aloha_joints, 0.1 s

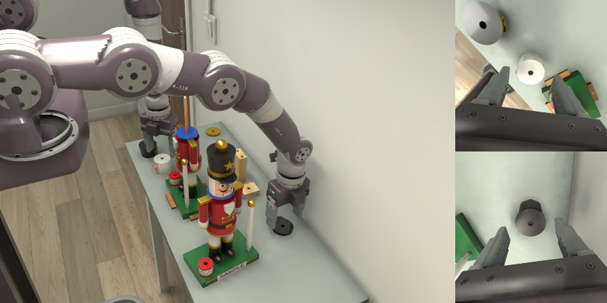R joints 1 93 5 45 0 37 84, 562 -200 42, -1 0 -100, 100 8 -1, 74. L joints -6 40 66 72 -23 2 -105, 348 159 79, 0 1 -100, 72 -70 -1, 67. Torso joints 925. Base. Camera 116 -797 780, 34 73 -59, 91 -42 1
[-0.112, 0.695, 1.156, 1.261, -0.400, 0.033, -1.830, 0.72, 0.023, 1.625, 0.092, 0.780, -0.001, 0.647, 1.465, 0.78, 0.925, 0.000, 0.000, 0.000]

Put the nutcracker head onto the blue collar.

[-0.117, 0.731, 1.223, 1.148, -0.416, 0.037, -1.806, 0.72, 0.023, 1.626, 0.091, 0.779, -0.001, 0.648, 1.465, 0.78, 0.925, 0.000, 0.000, 0.000]
